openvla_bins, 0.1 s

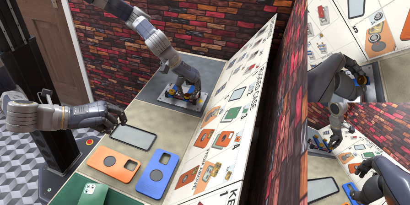R -115 67 679, 53 53 66, 80 -58 -18, 37, tips 15 20 125, 24 73 125, 6 73 125, -10 40 66, -21 39 59. L 132 -31 897, 3 75 66, -100 -4 9, 20, tips 15 -27 124, 24 -62 126, 7 -61 126, -10 -40 66, -21 -39 59. Base. Camera 635, -3 -75 -66

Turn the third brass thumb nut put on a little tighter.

128 128 128 128 128 128 99 128 128 128 128 128 128 128 128 128 128 128 128 128 128 128 128 128 128 128 128 128 6 128 126 127 128 130 127 128 129 127 128 128 128 128 128 128 128 128 128
